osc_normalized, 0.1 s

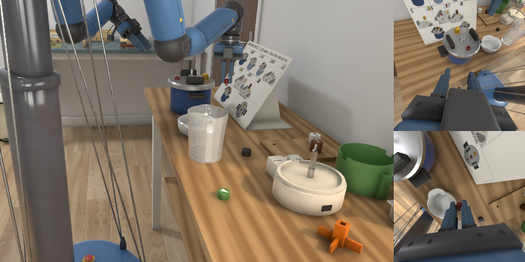R 497 -148 187, 1 0 -100, 59 -80 1, 14. L 469 272 237, 28 -69 -67, -93 -37 -1, 42. Base. Camera -483 -931 488, 68 63 -37, 69 -72 5

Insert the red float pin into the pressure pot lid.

[0.002, 0.137, 0.021, -0.004, 0.000, 0.074, 1.00, 0.000, 0.000, 0.000, 0.000, 0.000, 0.000, 0.10, 0.000, 0.000, 0.000]
